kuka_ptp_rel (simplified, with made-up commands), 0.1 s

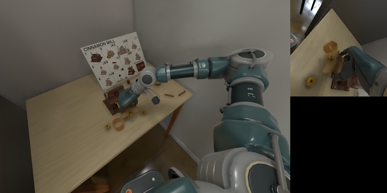R joints 96 57 -109 117 104 -40 -50, 453 -77 79, 23 2 -97, -10 99 0, 48, tips 15 7 125, 15 96 127, 6 45 63, -10 43 56, -22 41 51. Torso joints 680. Base. Camera 124 -35 557, 59 -25 -77, -40 -92 0

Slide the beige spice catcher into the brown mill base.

PTP_REL {A1 -0.48, A2 -0.01, A3 -0.01, A4 -0.18, A5 -0.06, A6 0.23, A7 -0.37}
GRIP(33.2)
